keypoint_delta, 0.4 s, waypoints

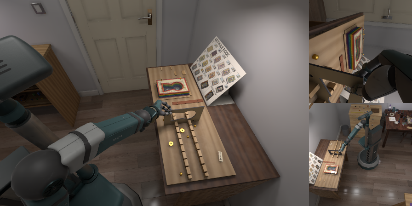R 69 657 479, 76 64 13, -14 -3 99, 0, tips 15 39 124, 24 53 126, 6 54 125. Base. Camera 811, -1 77 63, 100 2 0

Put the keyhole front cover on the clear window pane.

R499483500t502520492i497489496m499492496
